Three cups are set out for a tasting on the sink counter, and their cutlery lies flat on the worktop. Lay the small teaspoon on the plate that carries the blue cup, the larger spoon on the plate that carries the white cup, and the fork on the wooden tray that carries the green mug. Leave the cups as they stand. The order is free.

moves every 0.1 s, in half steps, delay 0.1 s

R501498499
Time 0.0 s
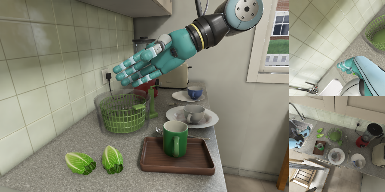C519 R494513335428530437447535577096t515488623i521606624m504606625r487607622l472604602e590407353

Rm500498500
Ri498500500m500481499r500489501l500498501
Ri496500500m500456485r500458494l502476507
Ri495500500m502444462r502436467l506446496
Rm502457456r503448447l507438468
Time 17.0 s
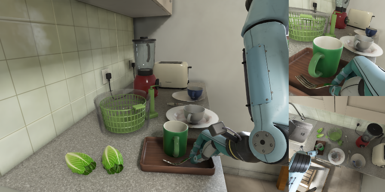C519 R536587355453586518503481598000t516540624i517553625m506544568r490541560l478540554e584476373

Rt500501500i499500500
Rt500499500i499502500
Rt500498500i500503500
hold
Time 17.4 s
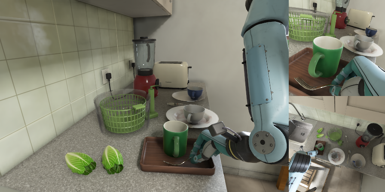C519 R536587355453586518503481598000t515541624i516553625m506544569r490541561l478540555e584476373

Rt500498500i500503500
Rt501496500i500504500
Rt501492500i499507500m500500502r500500501l500499501
Rt501492500r500500502l501499503
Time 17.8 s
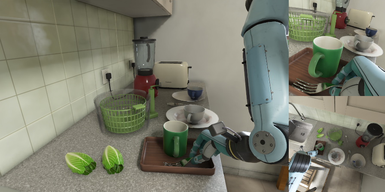C519 R536587355453586518503481598000t515537624i517556625m506544569r490541561l478540555e584476373

Rt500496500m500499503l501499503
Rm500500502r500500502
Rm500500502r500500502l500500502
Rm500500502r500500502
Rm500500502r500500502
